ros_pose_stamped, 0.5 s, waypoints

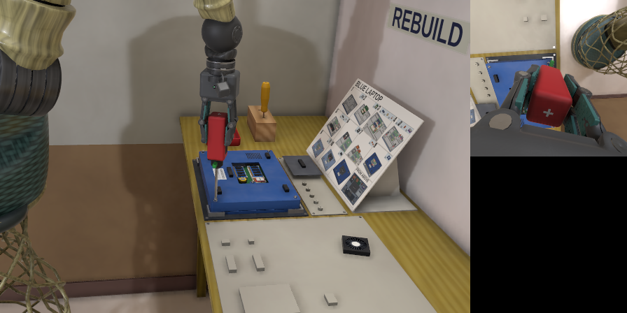R 474 -312 211, 0 0 -100, -57 83 0, 41. Camera -239 -1053 607, 66 63 -40, 71 -71 5
pose: {position: {x: 0.4737, y: -0.3115, z: 0.2110}, orientation: {x: 0.296, y: -0.955, z: 0.001, w: 0.002}}
gripper: {position: 0.0415}

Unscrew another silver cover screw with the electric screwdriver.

pose: {position: {x: 0.4735, y: -0.3117, z: 0.2038}, orientation: {x: 0.296, y: -0.955, z: 0.000, w: 0.003}}
gripper: {position: 0.0316}
